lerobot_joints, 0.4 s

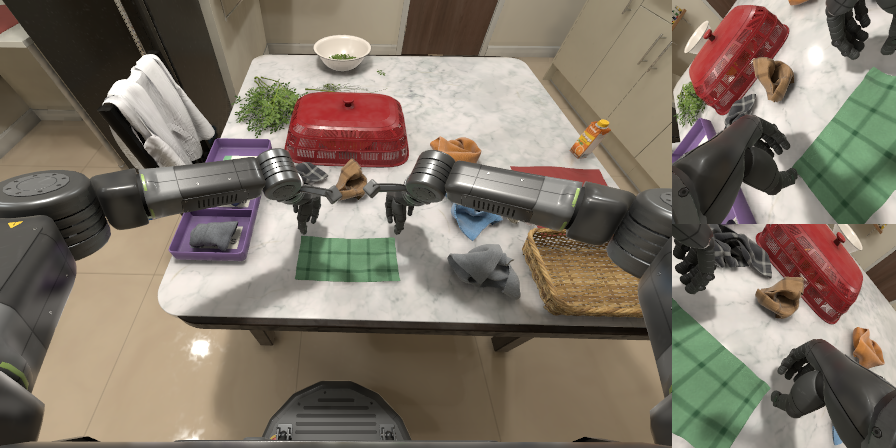R joints 72 37 -92 92 53 -63 57, 510 -144 63, -22 -3 -97, 97 13 -22, 26, tips 15 27 124, 21 68 125, 4 68 125, -13 68 122, -28 70 110. L joints 75 27 -96 86 57 -59 50, 512 70 59, -21 7 -97, -92 32 22, 30, tips 15 -25 124, 21 -69 125, 4 -69 125, -13 -70 122, -28 -72 110. Torso joints 318. Base. Head 0 52. Camera 79 0 641, 60 0 -80, 0 -100 0
{"right_j1.pos": 72.3, "right_j2.pos": 36.6, "right_j3.pos": -91.9, "right_j4.pos": 91.7, "right_j5.pos": 53.4, "right_j6.pos": -62.8, "right_j7.pos": 56.7, "right_grip.pos": 27, "right_thumb_x.pos": 15.1, "right_thumb_y.pos": 26.7, "right_thumb_z.pos": 124.3, "right_index_x.pos": 21.0, "right_index_y.pos": 67.6, "right_index_z.pos": 125.2, "right_middle_x.pos": 4.1, "right_middle_y.pos": 67.6, "right_middle_z.pos": 125.3, "right_ring_x.pos": -12.7, "right_ring_y.pos": 68.0, "right_ring_z.pos": 121.6, "right_little_x.pos": -27.8, "right_little_y.pos": 69.5, "right_little_z.pos": 109.6, "left_j1.pos": 74.7, "left_j2.pos": 26.7, "left_j3.pos": -95.6, "left_j4.pos": 86.0, "left_j5.pos": 57.0, "left_j6.pos": -59.2, "left_j7.pos": 49.8, "left_grip.pos": 31, "left_thumb_x.pos": 14.7, "left_thumb_y.pos": -24.7, "left_thumb_z.pos": 124.4, "left_index_x.pos": 21.1, "left_index_y.pos": -69.3, "left_index_z.pos": 125.2, "left_middle_x.pos": 4.1, "left_middle_y.pos": -69.5, "left_middle_z.pos": 125.2, "left_ring_x.pos": -12.7, "left_ring_y.pos": -69.5, "left_ring_z.pos": 121.6, "left_little_x.pos": -27.9, "left_little_y.pos": -72.0, "left_little_z.pos": 109.5, "t1.pos": 318.5, "forward.pos": 0.0, "left.pos": 0.0, "turn_left.pos": 0.0, "pan.pos": 0.0, "tilt.pos": 51.9}

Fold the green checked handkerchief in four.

{"right_j1.pos": 73.7, "right_j2.pos": 44.0, "right_j3.pos": -90.7, "right_j4.pos": 99.3, "right_j5.pos": 52.9, "right_j6.pos": -62.5, "right_j7.pos": 55.5, "right_grip.pos": 27, "right_thumb_x.pos": 15.2, "right_thumb_y.pos": 26.6, "right_thumb_z.pos": 124.3, "right_index_x.pos": 21.0, "right_index_y.pos": 67.7, "right_index_z.pos": 125.2, "right_middle_x.pos": 4.1, "right_middle_y.pos": 67.7, "right_middle_z.pos": 125.2, "right_ring_x.pos": -12.6, "right_ring_y.pos": 68.1, "right_ring_z.pos": 121.6, "right_little_x.pos": -27.8, "right_little_y.pos": 69.7, "right_little_z.pos": 109.6, "left_j1.pos": 76.2, "left_j2.pos": 28.8, "left_j3.pos": -96.5, "left_j4.pos": 90.1, "left_j5.pos": 60.4, "left_j6.pos": -52.5, "left_j7.pos": 36.0, "left_grip.pos": 36, "left_thumb_x.pos": 14.7, "left_thumb_y.pos": -21.5, "left_thumb_z.pos": 124.4, "left_index_x.pos": 21.1, "left_index_y.pos": -71.3, "left_index_z.pos": 125.2, "left_middle_x.pos": 4.1, "left_middle_y.pos": -71.5, "left_middle_z.pos": 125.2, "left_ring_x.pos": -12.7, "left_ring_y.pos": -72.6, "left_ring_z.pos": 121.6, "left_little_x.pos": -27.9, "left_little_y.pos": -74.0, "left_little_z.pos": 109.5, "t1.pos": 318.4, "forward.pos": 0.0, "left.pos": 0.0, "turn_left.pos": 0.0, "pan.pos": -0.1, "tilt.pos": 51.8}
